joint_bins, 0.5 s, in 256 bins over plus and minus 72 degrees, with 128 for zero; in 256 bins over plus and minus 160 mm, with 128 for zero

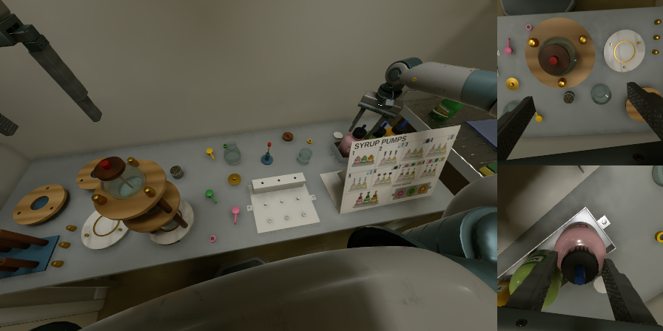R joints 91 77 -104 86 -89 77 -119, 532 -630 950, 0 0 -100, 78 62 0, 62. L joints 130 51 -99 119 -58 98 -113, 454 257 1281, 0 0 -100, 0 100 0, 128. Torso joints 778. Base. Head -15 55. Camera 124 -20 1492, 55 -15 -82, -26 -97 0

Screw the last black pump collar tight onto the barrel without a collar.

126 128 130 127 128 129 58 123 128 128 128 128 128 128 128 255 128 128 128 128 128 128
